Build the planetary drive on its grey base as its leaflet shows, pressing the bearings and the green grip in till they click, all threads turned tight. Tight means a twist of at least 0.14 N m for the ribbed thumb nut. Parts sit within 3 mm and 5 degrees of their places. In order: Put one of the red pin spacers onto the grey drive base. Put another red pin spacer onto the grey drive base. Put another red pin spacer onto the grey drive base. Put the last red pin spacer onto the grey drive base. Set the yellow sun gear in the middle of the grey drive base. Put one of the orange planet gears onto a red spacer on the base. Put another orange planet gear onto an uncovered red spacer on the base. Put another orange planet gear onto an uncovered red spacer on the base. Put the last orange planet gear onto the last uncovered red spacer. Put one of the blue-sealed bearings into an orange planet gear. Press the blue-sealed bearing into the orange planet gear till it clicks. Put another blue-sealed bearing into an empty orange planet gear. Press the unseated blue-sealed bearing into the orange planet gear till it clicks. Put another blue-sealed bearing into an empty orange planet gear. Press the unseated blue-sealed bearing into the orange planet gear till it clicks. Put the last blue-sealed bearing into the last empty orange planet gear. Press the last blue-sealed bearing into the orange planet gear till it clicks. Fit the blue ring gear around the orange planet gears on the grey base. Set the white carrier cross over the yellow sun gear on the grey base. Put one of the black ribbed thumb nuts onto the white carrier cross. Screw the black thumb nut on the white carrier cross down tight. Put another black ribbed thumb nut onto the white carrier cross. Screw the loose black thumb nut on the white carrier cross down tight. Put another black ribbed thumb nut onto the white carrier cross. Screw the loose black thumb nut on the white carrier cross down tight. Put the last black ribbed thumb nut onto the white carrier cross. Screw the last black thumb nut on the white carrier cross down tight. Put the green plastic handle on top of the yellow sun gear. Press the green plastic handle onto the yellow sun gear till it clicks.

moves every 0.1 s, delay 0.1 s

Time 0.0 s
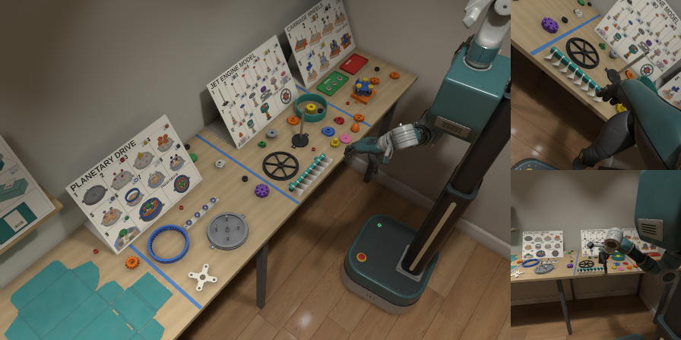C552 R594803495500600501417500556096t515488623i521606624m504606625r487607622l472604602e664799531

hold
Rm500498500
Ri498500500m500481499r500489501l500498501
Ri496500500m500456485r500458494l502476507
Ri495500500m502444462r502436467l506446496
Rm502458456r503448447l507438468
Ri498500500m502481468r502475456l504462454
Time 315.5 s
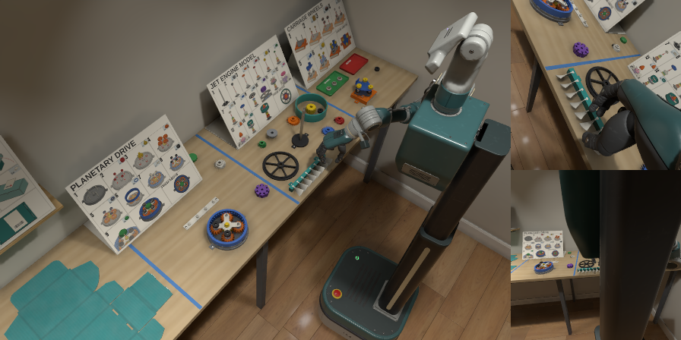C552 R571811508499600494400500507032t515523625i524570625m506570625r490540566l478539559e667784545

B489469501
B491474500
B493478500
B494483500
B496488500
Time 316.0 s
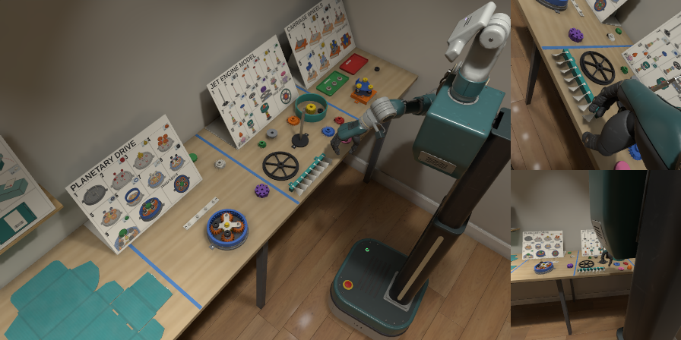C552 R584811518499600494400500507032t515523625i524570625m506570625r490540566l478539559e680785556

B497493500
hold
hold
hold
hold
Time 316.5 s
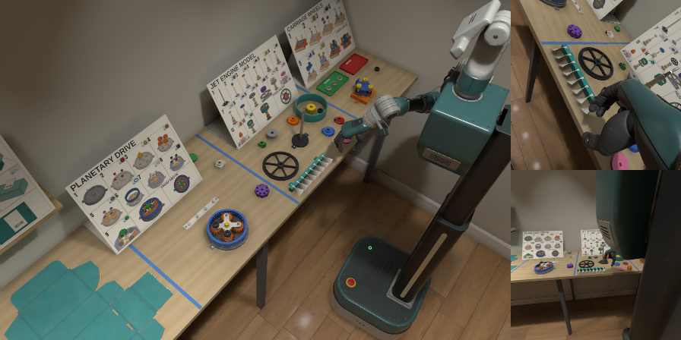C552 R587811520499600494400500507032t515523625i524570625m506570625r490540566l478539559e683785558

hold
hold
hold
hold
R498500506
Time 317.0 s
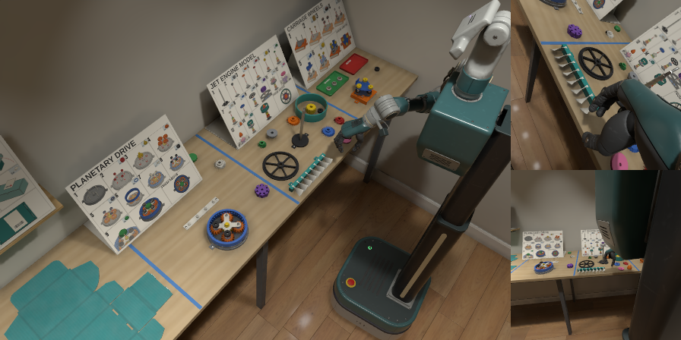C552 R587811521499600494400500507032t515523625i524570625m506570625r490540566l478539559e684784558

R496500515500497500500
R494500528500490500500
R491501540500483500500
R488500551500475500500
R486499557500469500500
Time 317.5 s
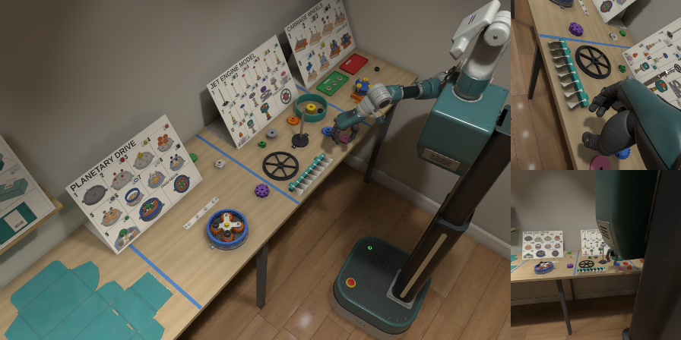C552 R584812535501600494401500488032t515523625i524570625m506570625r490540566l478539559e684776568

R485499560500467500500e484470527
R485499559500466500500e475484516
R486498558499465500500
R486499557499465501500
R486502555500466501500
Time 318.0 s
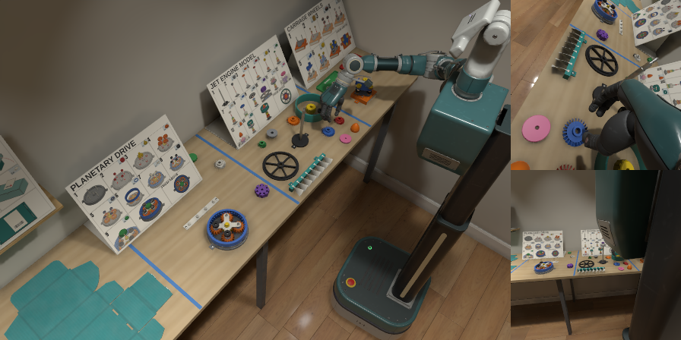C552 R577811568505600495426501433032t515523625i524570625m506570625r490540566l478539559e673763581

R487505553501468500500
R489510547501473500500
R491516541501479500500
R495519527501487500500
R498518512
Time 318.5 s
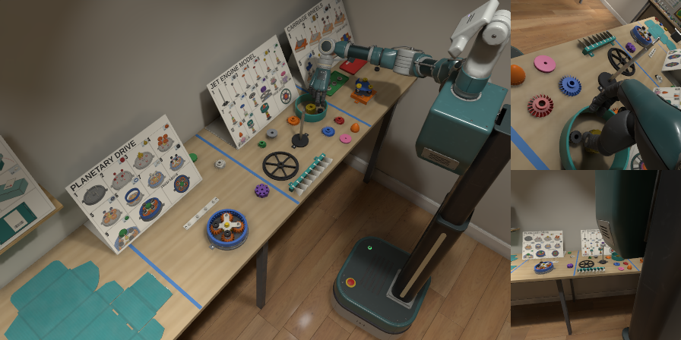C552 R570817594506600497466499406032t515523625i524570625m506570625r490540566l478539559e644759581

R501513503
hold
hold
hold
R500505500500498500500
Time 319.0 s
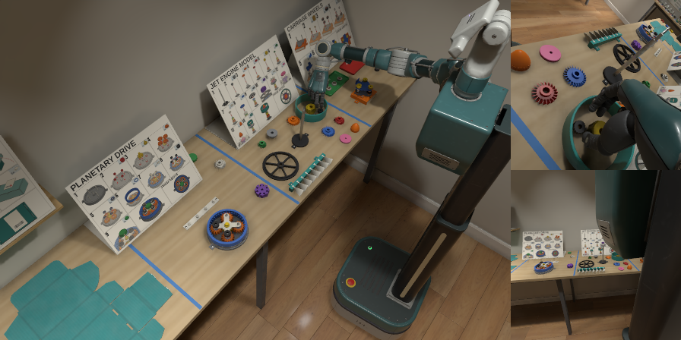C552 R570821596506600498468500405032t515523625i524570625m506570625r490540566l478539559e638758579

R500511501500496500500
R501516500
R501518499
R502517499
R502514498
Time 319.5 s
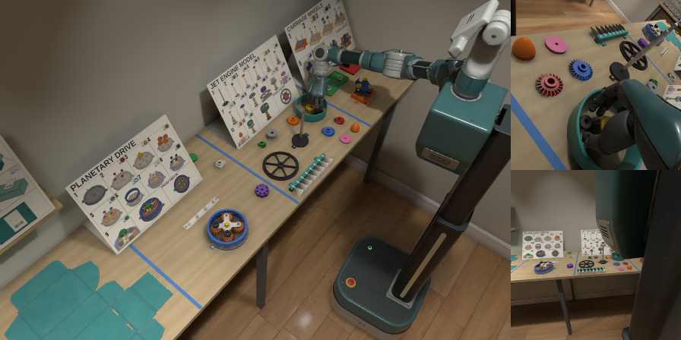C552 R570828597507600498471500404032t515523625i524570625m506570625r490540566l478539559e634759577

R502510498
R502507497
R502503498
hold
Rt500503500i500497500m500498501
Rt500505500i500495500m500492501
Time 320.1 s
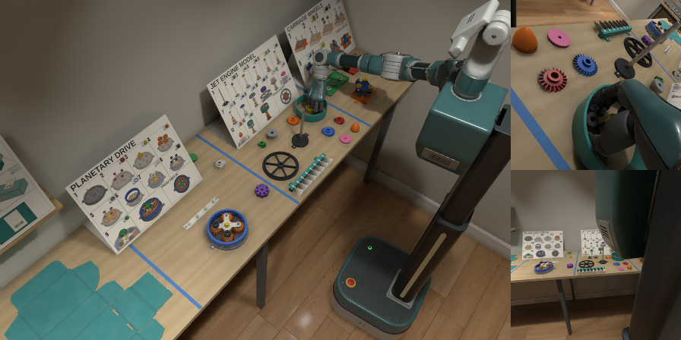C552 R570833596506600498471500404032t515523625i524570625m506570625r490540566l478539559e631760575

Rt500506500i500495500m500496500
R501501499t500505500i500495500m500494500
R501501499t500505500i500495500m500495500
Rt500502500i500499500m500499500
Rt500509498i499496499m500498499r500501498l501501499
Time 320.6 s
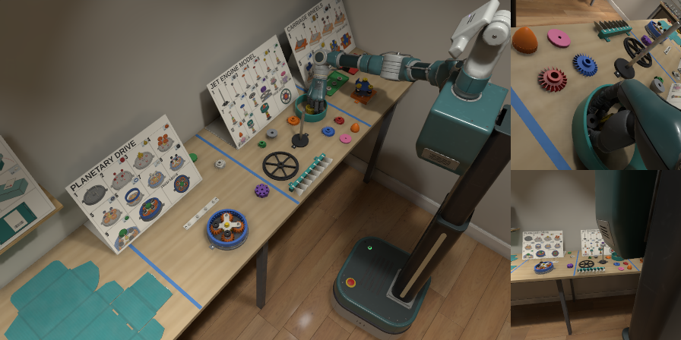C552 R570833596506600498471499404020t515529625i524564626m506564625r490540566l478539559e631760575

Rt501515495i499493497m500497498r500500497l501501497
Rt501516494i499492497m499494497
Rt502517495i499489497m499493498r500500497l501500497
Rr500500497
Rt502515496m500494498l501500498
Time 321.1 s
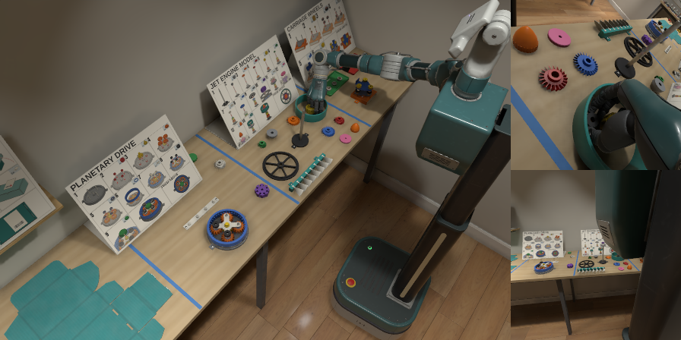C552 R570833597506600498471500404016t515532624i524565625m506561624r490540563l479540556e631760575

Rr500500497l500500498
R502499498
R501495498t502516495r500501497l500500498
R501489498t502513496i498490497m500497499l500501498
R500480498t502511497i498491497m500498499r500501498
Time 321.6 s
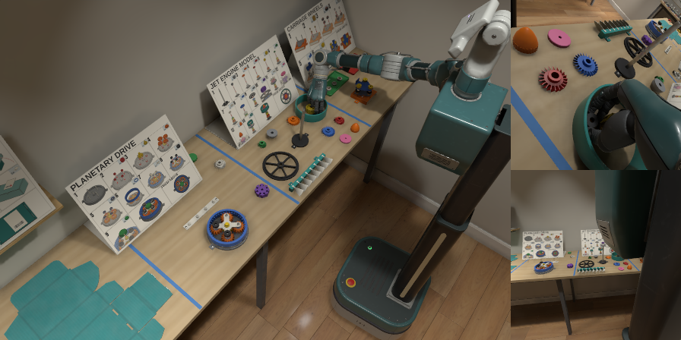C552 R570832597507600498471500404016t515531624i525564626m506560624r490540559l479540553e631760575

R500474498r500501498
R499469499l500501499
R497468498r500501499
R489471495500506500500
R479477490500514499500e498494503
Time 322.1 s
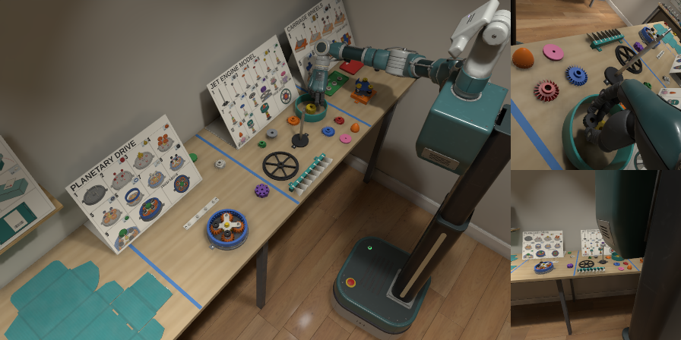C552 R570821597506600498471500404016t515531624i524564625m506561624r490542557l478541551e637757579

R466484486500524500500r499501499e496498500
R456490483500532500500
R452494481500536500500t503512496
R452497481500537500500t503514496i498490497m500496499
R457499483500532501500t503516495i498489497
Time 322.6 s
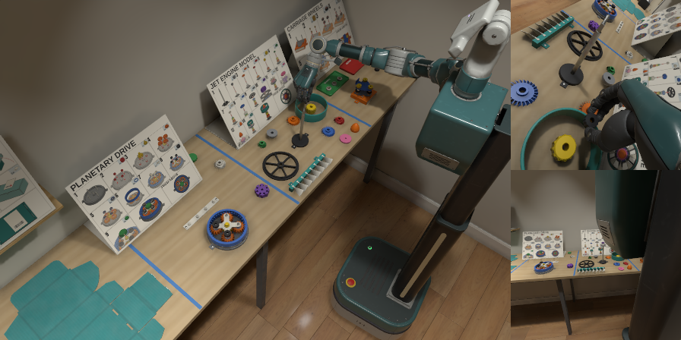C552 R551811590506600495432500427016t515531624i524564625m506561624r490543556l478541551e635758578

R464499486501525501500m500495498
R474500490501515501500
R483500493501507501500i498488496
R493500496t502514496i498489497m500497499
Rt502511497i498491497m500499499
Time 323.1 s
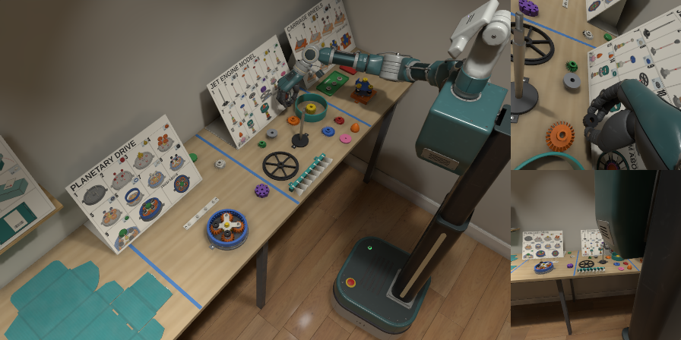C552 R533811584503600494409500458016t515531624i524564626m506560624r489543556l478541551e630760574

hold
Rm500498499
R500499498
B499504500
B498511500
